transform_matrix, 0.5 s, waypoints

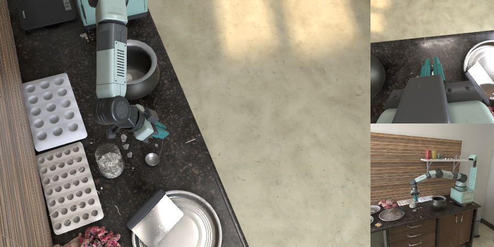R 660 1 161, 3 59 -81, 99 6 8, 11. Camera 1192 -155 1204, -45 19 -87, 34 94 4
matrix: -0.096 0.995 0.033 0.660 0.809 0.058 0.585 0.001 0.580 0.083 -0.810 0.161; gripper: 0.011

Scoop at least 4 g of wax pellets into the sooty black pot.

matrix: -0.077 0.997 0.028 0.664 0.885 0.056 0.462 -0.026 0.459 0.060 -0.887 0.157; gripper: 0.010
